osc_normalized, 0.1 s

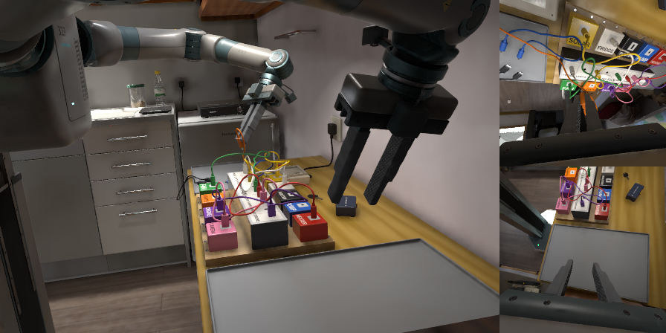R 560 -374 210, -18 39 -90, 98 4 -18, 46. L 495 216 185, -55 -37 -75, 45 -89 11, 11. Base. Camera 334 -862 400, 16 95 -26, 98 -18 -6

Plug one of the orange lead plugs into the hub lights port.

[0.000, 0.000, 0.000, 0.000, 0.000, 0.000, 0.28, 0.010, -0.008, -0.117, -0.007, 0.074, 0.011, 0.99, 0.000, 0.000, 0.000]
